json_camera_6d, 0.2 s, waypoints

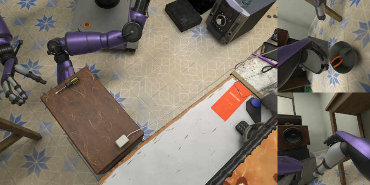R -633 -20 1199, 75 62 22, -16 50 -85, 168, tips 26 -19 216, 37 179 219, 6 183 219, -22 184 213, -49 181 180. L -412 -25 1392, 44 40 80, 17 -92 36, 30, tips 26 -54 217, 42 -110 219, 12 -110 219, -18 -71 115, -37 -68 105. Camera 1509, 4 -37 -93
{"right": {"position": [-0.633, -0.020, 1.199], "rotation": [0.638, -0.608, -0.472, -0.157, 0.497, -0.853], "gripper": 0.168, "thumb": [0.026, -0.019, 0.216], "index": [0.037, 0.179, 0.219], "middle": [0.006, 0.183, 0.219], "ring": [-0.022, 0.184, 0.213], "little": [-0.049, 0.181, 0.180]}, "left": {"position": [-0.412, -0.025, 1.392], "rotation": [-0.882, 0.020, 0.471, 0.173, -0.916, 0.362], "gripper": 0.030, "thumb": [0.026, -0.054, 0.217], "index": [0.042, -0.110, 0.219], "middle": [0.012, -0.110, 0.219], "ring": [-0.018, -0.071, 0.115], "little": [-0.037, -0.068, 0.105]}}

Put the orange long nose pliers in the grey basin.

{"right": {"position": [-0.633, -0.020, 1.199], "rotation": [0.639, -0.608, -0.472, -0.157, 0.497, -0.853], "gripper": 0.168, "thumb": [0.026, -0.018, 0.216], "index": [0.037, 0.183, 0.218], "middle": [0.007, 0.183, 0.219], "ring": [-0.022, 0.184, 0.213], "little": [-0.049, 0.181, 0.180]}, "left": {"position": [-0.419, -0.036, 1.368], "rotation": [-0.878, 0.023, 0.479, 0.169, -0.920, 0.353], "gripper": 0.031, "thumb": [0.027, -0.053, 0.218], "index": [0.041, -0.110, 0.219], "middle": [0.011, -0.110, 0.219], "ring": [-0.018, -0.070, 0.115], "little": [-0.037, -0.068, 0.105]}}
